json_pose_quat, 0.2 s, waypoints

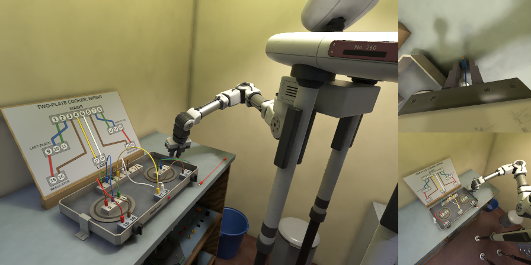R 644 242 27, 34 0 -94, 0 -100 0, 23. Base. Camera -227 710 539, 77 -53 -35, -54 -84 9
{"arm": {"position": [0.644, 0.242, 0.027], "rotation": [0.002, -0.985, 0.002, -0.170], "gripper": 0.023}, "base": [0.000, 0.000, 0.000]}

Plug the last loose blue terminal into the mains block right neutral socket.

{"arm": {"position": [0.646, 0.242, 0.022], "rotation": [0.000, -0.985, 0.001, -0.173]}}
